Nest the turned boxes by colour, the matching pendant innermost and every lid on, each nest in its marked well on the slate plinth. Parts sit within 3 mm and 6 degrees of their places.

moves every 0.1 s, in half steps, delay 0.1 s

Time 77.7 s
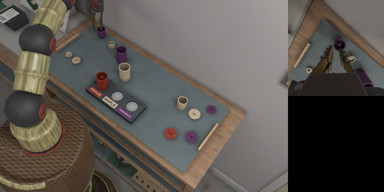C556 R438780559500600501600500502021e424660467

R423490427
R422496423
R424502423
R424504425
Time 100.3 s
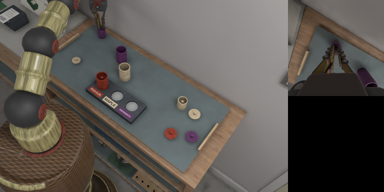C556 R446782567500600501599500487011e428671471

hold
R503496493
R504482489
R512462477
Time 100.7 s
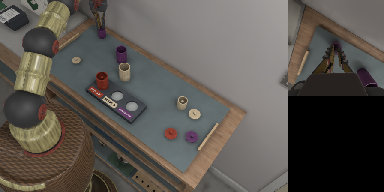C556 R447781567500600501599500487011e428670470

R521442463
R537436440
R548438424
R555442416
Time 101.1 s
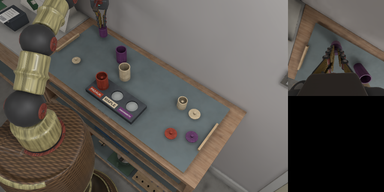C556 R453770556500600502599500487011e431653463

R557446416
R557450414
R557452414
R557452414
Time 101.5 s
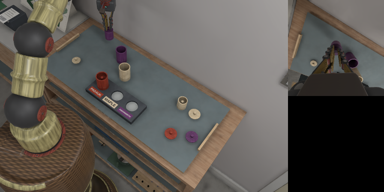C556 R463761541500600502599501487011e436637451

R557452416
R551458425
R542470435
R533482449
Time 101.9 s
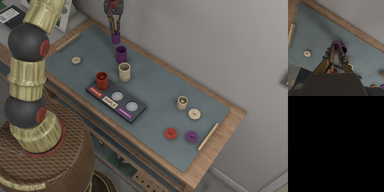C556 R474753525500600502599501487011e440627440

R525488463
R518496476
R509502484
hold
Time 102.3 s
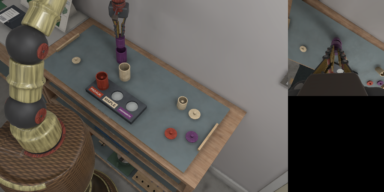C556 R479752518500600501599501487011e442625437

hold
hold
R499496496
hold
hold
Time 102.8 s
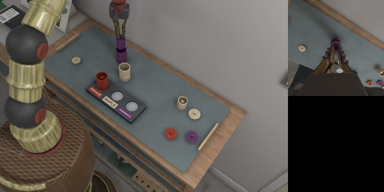C556 R479752518500600501599500487011e442625437

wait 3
R498496498
hold
R498496498
hold
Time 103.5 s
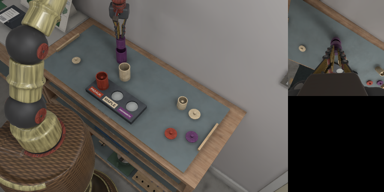C556 R479752518500600501599500487011e442625437

hold
R500508498
R500520498
R499526496
R500522498500500498500
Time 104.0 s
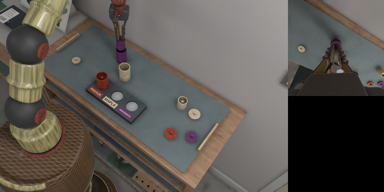C556 R479756518500600500599500487011e442627439

R500520498
R498520498
R499526496
R499536496
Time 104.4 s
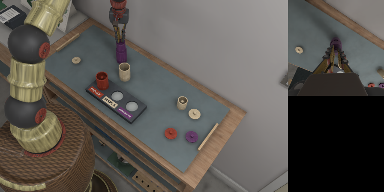C556 R479761518500600500599500487011e443629441

R500548498
R500556498
R500550498
R499538496500500500540
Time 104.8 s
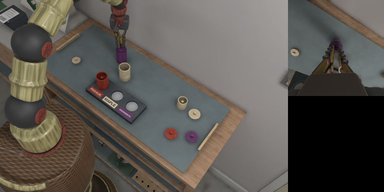C556 R479773518500600500599500487011e444636444

R499520496502500500540
R499510496502500500540
R499502496500500500540
R500498498500500500540
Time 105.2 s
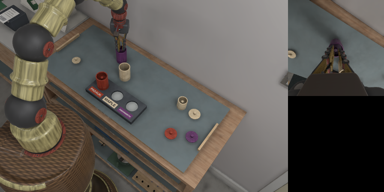C556 R479776518500600500599500487022e445637445

R500498498500500500540
R500496498500500500540
hold
hold
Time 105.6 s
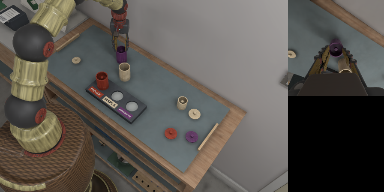C556 R479776518500600500599500487056e445638445

hold
hold
hold
R500506498
R500514498
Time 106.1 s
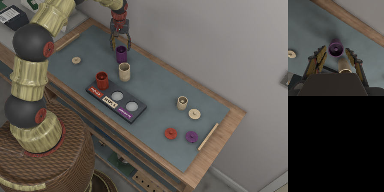C556 R479776518500600500599500487070e445638446

R500520498
R500516498502500500484
R499510496
R499504496500500500500
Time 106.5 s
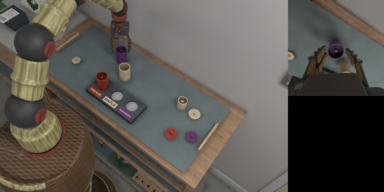C556 R479781518500600500599500487070e445640447

hold
hold
hold
hold
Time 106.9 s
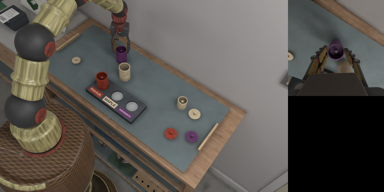C556 R479781518500600500599500487060e446641447

hold
R499486496
R500472492
R504446481
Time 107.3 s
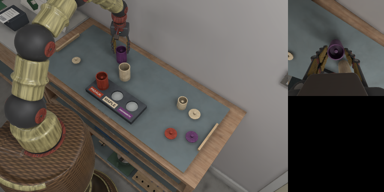C556 R479780518500600500599500487060e445639446

R506426466
R509410451
R511410441
R513420440
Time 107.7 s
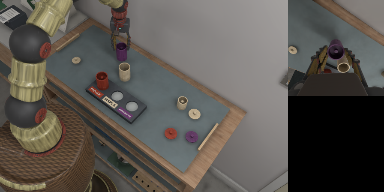C556 R480765510501600501599499487060e443626436

R513438440
R515462432
R517482419
R520492401
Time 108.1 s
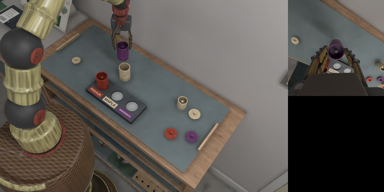C556 R483755497500600501599500487060e443617425

R520494390
R521496386
R521500388
R522510390
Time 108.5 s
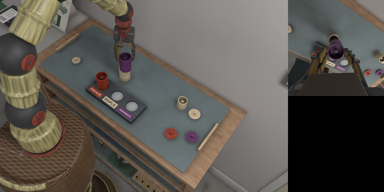C556 R488755472500600501599500487060e443611413

R522518392
R520524392
R520522394
R516520405
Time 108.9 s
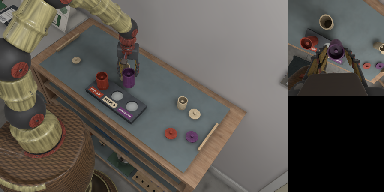C556 R492759453500600501599500487060e446609403

R514516422
R509516441
R506516458
R503514475
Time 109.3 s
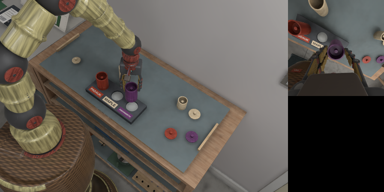C556 R495764437500600500599500487060e449609399

R501510485
hold
hold
hold
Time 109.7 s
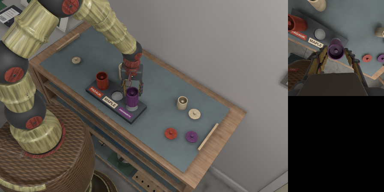C556 R496766436500600500599500487060e450610399

hold
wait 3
R496496499
hold
hold
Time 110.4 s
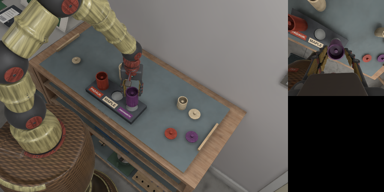C556 R496766436500600500599500487060e449610399

hold
R496512499
R496528499
R496536499
R498532500
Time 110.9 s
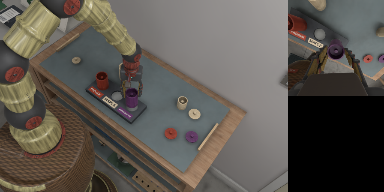C556 R495770436500600500599500487060e452613401

R498524498
R497514496
R497508496
R498506498
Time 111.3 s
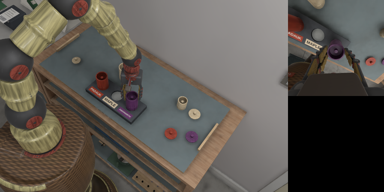C556 R495776436500600500599500487060e454616403

hold
hold
hold
hold
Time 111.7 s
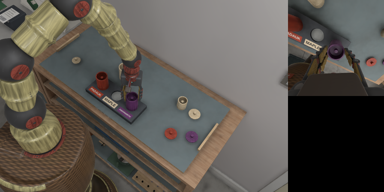C556 R496777436500600500599500487060e455616403

R495498497
R495502497500500500510
R498502498500500500509
hold
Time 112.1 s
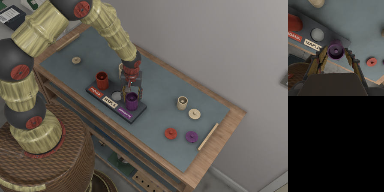C556 R495777436500600500599500487060e455617404

hold
hold
hold
hold
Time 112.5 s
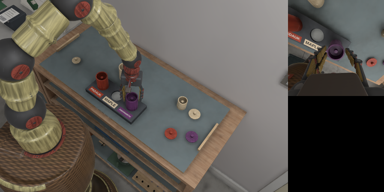C556 R495777436500600500599500487069e455617404

hold
R496486499
R498472498
R499454496
R503446493500500500460
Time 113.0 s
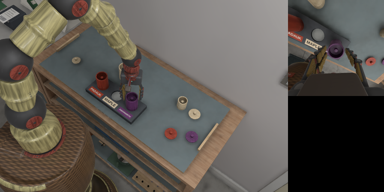C556 R496773436500600500599500487069e453614402

R518456486500502500460
R535474479500502500460
R561490466500504500500
R579498456500506500500
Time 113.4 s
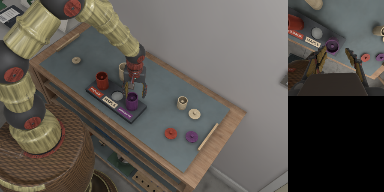C556 R505767430500600500599500485064e454611397

R592502448500506500460
R595506443500506500460
R595510443500506498500
R593514443500506498500
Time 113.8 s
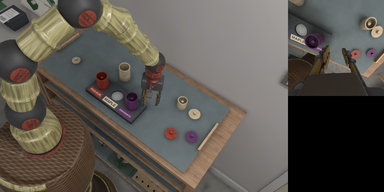C556 R525769419499600501598501480031e465616393

R593516445500506498500
R593520445498506498500
R594524447497506496500
R592528448499506496500
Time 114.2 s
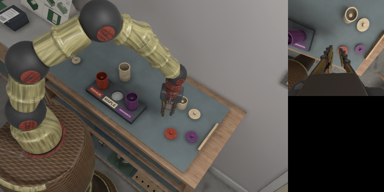C556 R542773409499600500597501477021e478624388

R592530448500506498500
R588532449500506498500
R577532455
R564528461499504496500
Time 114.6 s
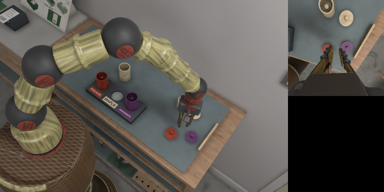C556 R561780399499600501596501473021e490634384

R545522471
R531520480
R518514488
R507510495
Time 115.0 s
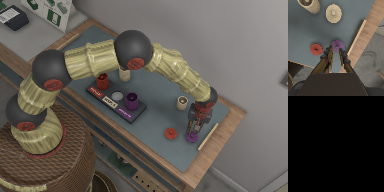C556 R569785394500600500596500472021e496641382

R502502498
hold
R498496498
R498498498500502500500
hold
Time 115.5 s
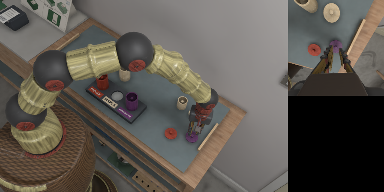C556 R569786394500600500596500472021e496641382

hold
hold
R496510501
R496524501
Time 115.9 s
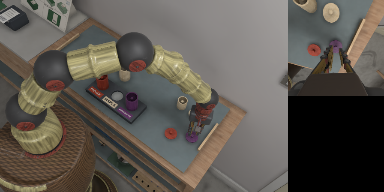C556 R569787394500600500596500471021e496642382

R494532501
R498530500500500500479
R498520498
R498510498
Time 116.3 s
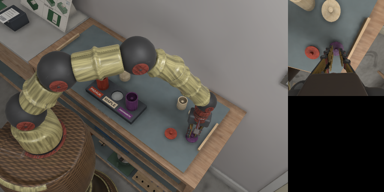C556 R569794395500600500596500471021e499647382

hold
hold
hold
hold
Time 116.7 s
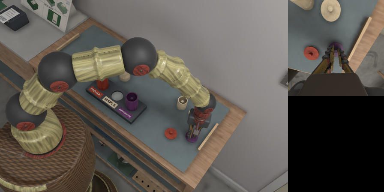C556 R569794395500600500596500471012e499647382

hold
hold
R496486499
R490472502
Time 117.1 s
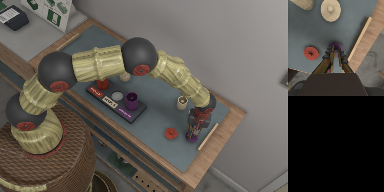C556 R569794395500600500596500471011e499646382

R474458511
R454452523
R431446536
R417444542
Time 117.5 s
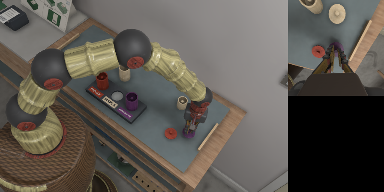C556 R558784401501600500596499471011e491637384

R411444546
R409446546
R409448546
R409450548
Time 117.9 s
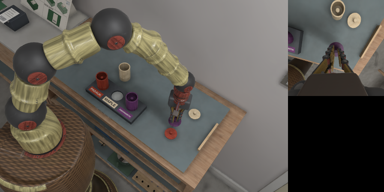C556 R542774409501600500596499471011e478624389

R407456548
R404460551
R402464551
R402464551
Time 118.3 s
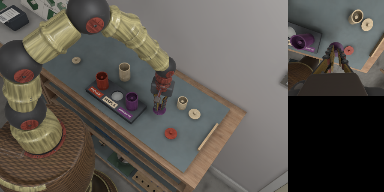C556 R523766420501600500596499471011e464615392

R404466549
R407464548
R418466542
R431470536
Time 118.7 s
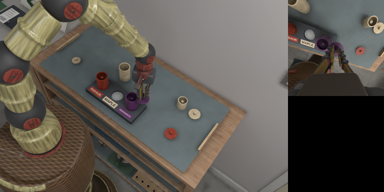C556 R505760430501600500596499471011e450608394

R446478529
R459486522
R474494513
R483500507
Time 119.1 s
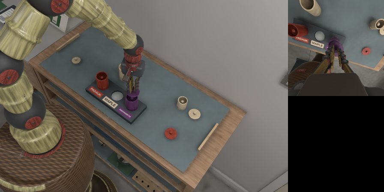C556 R496757435500600500596500471011e445606395

hold
hold
hold
hold
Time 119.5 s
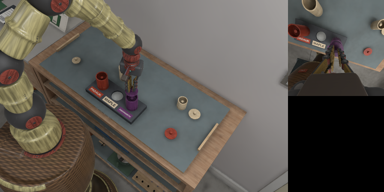C556 R495757436500600500596500471011e445606395

hold
R498514498
R498532498500500498500
R498542498
R498538498
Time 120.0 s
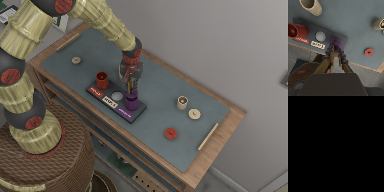C556 R495764436500600500596500471011e448609398

R498526498
R495516497
R498510498
R498508498
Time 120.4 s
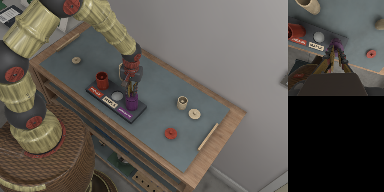C556 R495768436501600500596499471011e450611400

R498510498
R498510498
R498510498
hold
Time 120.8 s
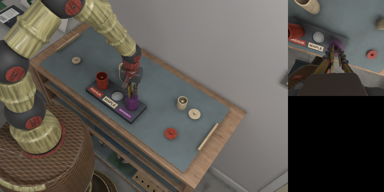C556 R495769436501600500596499471011e451612400

hold
R496502499500500500510
R496498499500500500509
hold
hold
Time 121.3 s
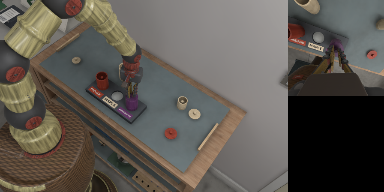C556 R495770436500600500596500471014e451612401

R497496496
hold
hold
hold
